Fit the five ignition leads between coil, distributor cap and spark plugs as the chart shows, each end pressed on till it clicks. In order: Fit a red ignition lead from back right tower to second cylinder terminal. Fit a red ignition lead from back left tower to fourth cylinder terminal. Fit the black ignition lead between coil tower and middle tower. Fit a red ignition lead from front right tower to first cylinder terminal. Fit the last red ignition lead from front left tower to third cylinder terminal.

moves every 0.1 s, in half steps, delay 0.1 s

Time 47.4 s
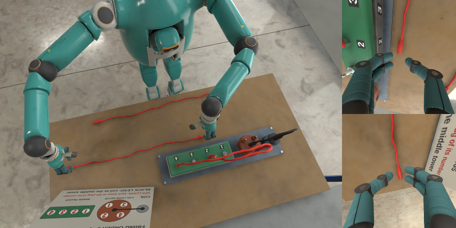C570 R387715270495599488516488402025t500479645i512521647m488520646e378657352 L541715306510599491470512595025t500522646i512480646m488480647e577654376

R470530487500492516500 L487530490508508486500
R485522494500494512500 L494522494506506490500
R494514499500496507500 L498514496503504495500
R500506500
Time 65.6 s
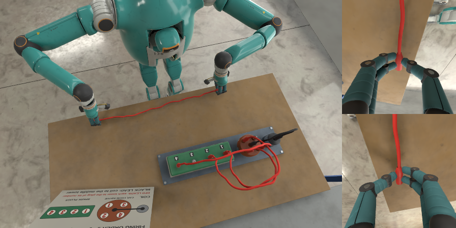C570 R410723326492599486522488403008t500488644i512513647m488512646e356655380 L565723368513599494470510595008t500513644i512487647m488489646e616666417

R541408485495522469500i500475488 L517408480486486527500
R551414481496522467500 L523414474485484529500
R557422478495522469500t500528484i500474487m500478489 L526422471485484529500
R564428475495522469500 L531430467485484529500
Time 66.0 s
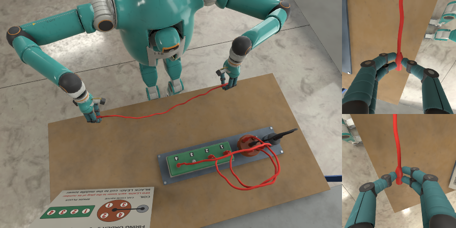C570 R419703323511598482503481402008t500487644i512513647m488512646e356648382 L568703363495598483458513590008t500513644i512487647m488489646e621656427

R569438474495524469500t500527485i500476488m500479490 L531438463486484527500
R573446471494524471500 L532446461486482527500
R577452469494524471500 L535452460485482526500
R582460467494524471500e527530451 L536460459485482526500
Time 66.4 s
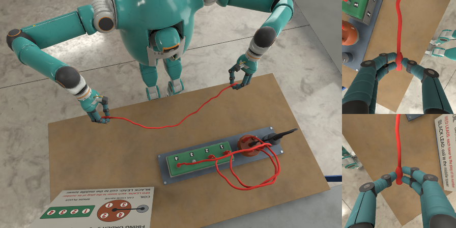C570 R434689317528592474481479404008t500487644i512514647m488512646e359646376 L574688355478593471443512582008t500513644i512487647m488489646e624651435

R586466465494524471500 L536464454484482528500
R589472464491524472500 L538470452483480525500
R591476464491524472500 L538476452483480525500
R593482465491524472500t500528484i500474487m500478489 L536482451483482525500
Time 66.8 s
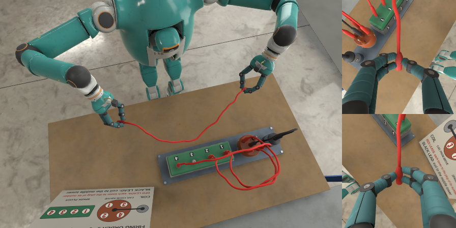C570 R453681309541584463459481411008t500487644i512514647m488512646e366654364 L582680344466583456430509571008t500513644i512487647m488489646e624652438

R594488463490526471500t500527485i500475488m500479489 L535488449481482524500
R595496461489526472500t500530482i500472486m500476487 L533494448480480523500
R596500459488524474500t500533478i500470483m500473485 L532498447481480521500
R599506459486524473500t500536475i500467481m500471483 L530502446481482521500
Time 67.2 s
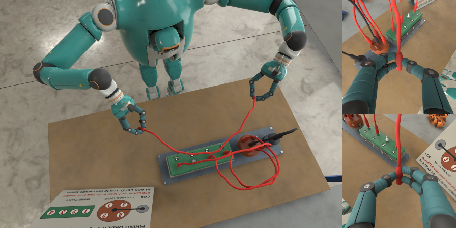C570 R474678300549571449439486422008t500487644i512513647m488512646e380664351 L589677333459569440420504559008t500513644i512487647m488489646e624657439

R597512458486522473500 L528510445479482520500
R595520457483522474500 L524516444475482518500
R594528456482522475500t500535476 L518520443475484518500
R592534455479520476500 L513528443474486517500
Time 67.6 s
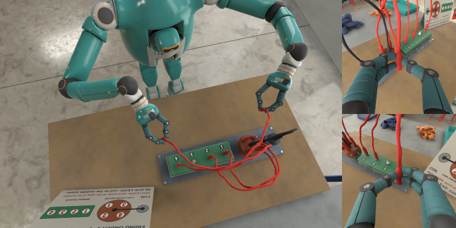C570 R496680291552554434425493435008t500488644i512513647m488512646e399678343 L595678320459552425412499548008t500513644i512487647m488489646e622666436

R589540455478516478500 L509534442473486514500
R577544460479514481500 L504538446475488511500
R566544463480512483500e567552521 L498536452477492507500
R551542470482508487500 L493532461481494505500
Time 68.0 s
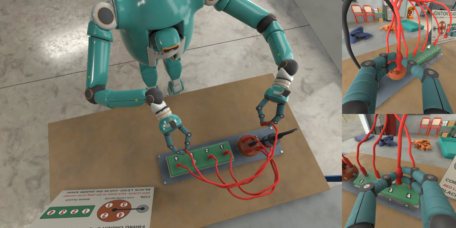C570 R516686281550535421416498446008t500488644i512513647m488512646e419692344 L597685307462532413408498539008t500513644i512487647m488489646e617680431

R536536475485504491500 L492528470484496504500
R522526483490502494500t500533478i500468482m500472484 L494520483487498502500
R512516491493502496500t500529483i500472485m500476487 L495514488493498500500
R505508496t500525486i500475487m500479489
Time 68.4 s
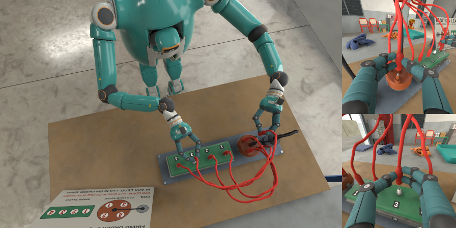C570 R525693275549522416414499449008t500488644i512513647m488512646e429699348 L596690300464519409407499537008t500513644i512487647m488489646e611690427

L498502499
Rt500526486
hold
hold
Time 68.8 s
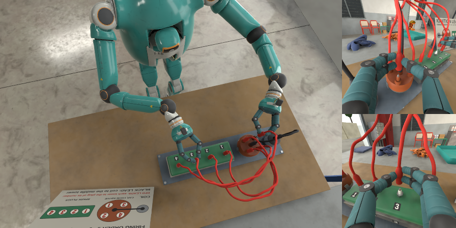C570 R526694275549520415413499450008t500487644i512513647m488512646e430700349 L596691299464518408407500536008t500513644i512487647m488489646e610691427

hold
R500502500 L500502500
R500512500499500502500 L498514499
R499522502498500503500 L498526499499500497500
R499522502498500503500 L500526500
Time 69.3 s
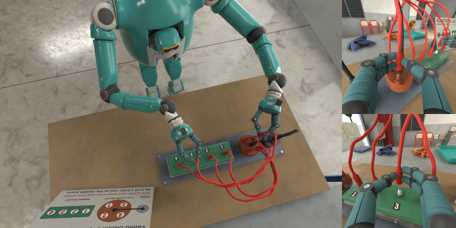C570 R526695275549520415413499450008t500487644i512513647m488512646e430701349 L596692299464518408407500536008t500513644i512487647m488489646e610691427

R501518503 L500518500
R502520501 L500520500
R500526500e498504503 L500524500t500464476i500534480
R498530499501500503500 L500530500503500499500
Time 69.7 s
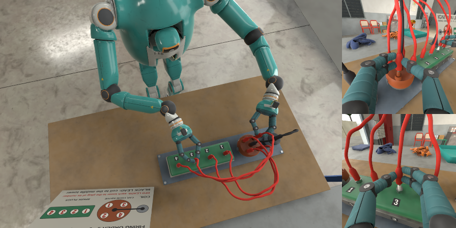C570 R526700275548520415413497450008t500487644i512513647m488512646e430703351 L595697299465518408407501536008t500513644i512487647m488489646e608694427

R499532497 L499532497
R502532497503500502500 L499534497503500499500
R502540497t500529483i500472485m500476487 L498542496505500499500
R503538495507500504500t500533480i500469483m500473485 L499542495
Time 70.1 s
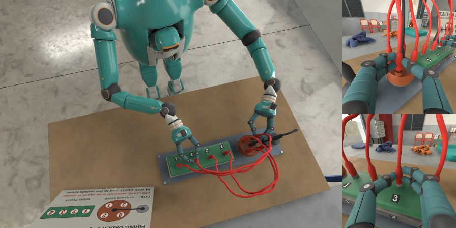C570 R526705275548520415414496450008t500487644i512513647m488512646e430704352 L595701299465518408407502536008t500513644i512487647m488489646e606696426

R501540494t500536475i500468482m500471484 L499544495508500498500t500463474i500533481
hold
hold
R501524494m500471483 L499526495504502500500
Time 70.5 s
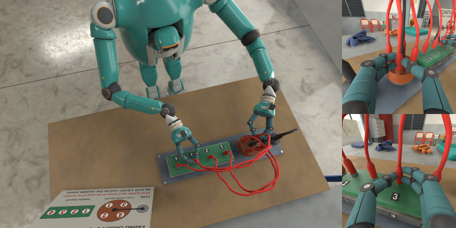C570 R526706275549521415414496450008t500488644i512514647m488512646e430704353 L595703299466519408406502535008t500513644i512487647m488489646e606696426

R500516496504500500500 L499518495
R500512496 L500514496504502500500
R502508497 L500512496
hold
